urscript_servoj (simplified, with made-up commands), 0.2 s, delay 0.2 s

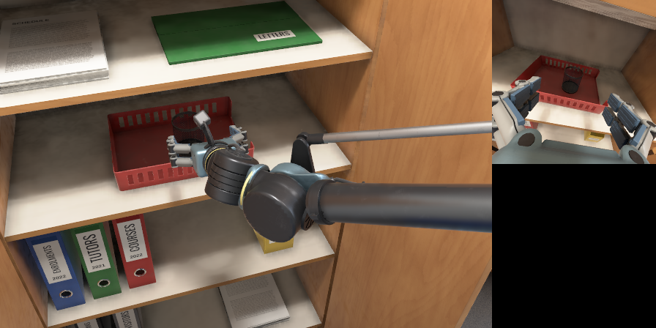R joints -38 5 116 -58 43 65, 915 329 1016, 93 -1 -38, -1 -100 0, 120. Camera 107 487 1638, 73 -23 -64, -30 -95 0
servoj([-0.6645, 0.0810, 2.0316, -1.0087, 0.7539, 1.1427])
rq_move(0)

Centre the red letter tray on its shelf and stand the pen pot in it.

servoj([-0.6838, 0.0499, 2.0161, -1.0201, 0.7698, 1.1577])
